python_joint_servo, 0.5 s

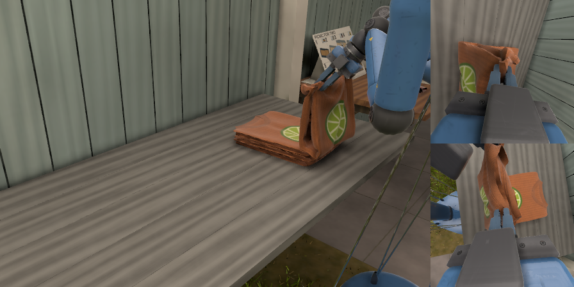R joints 10 -9 135 41 -112 -86, 382 -132 282, 22 58 -78, 96 2 28, 8. L joints -54 -3 129 -42 -113 130, 374 39 279, 55 29 -78, 82 2 58, 13. Torso joints 799. Base. Camera -235 1161 652, 62 -66 -42, -72 -69 0
right.servo_j([0.178, -0.156, 2.361, 0.719, -1.956, -1.501])
right.gripper.move(0.008)
left.servo_j([-0.950, -0.054, 2.247, -0.731, -1.974, 2.262])
left.gripper.move(0.013)
torso.move(0.799)
base.move(0.000, 0.000, 0.000)

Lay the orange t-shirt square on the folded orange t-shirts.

right.servo_j([0.153, -0.110, 2.240, 0.689, -1.896, -1.525])
right.gripper.move(0.005)
left.servo_j([-0.850, -0.017, 2.155, -0.644, -1.922, 2.230])
left.gripper.move(0.008)
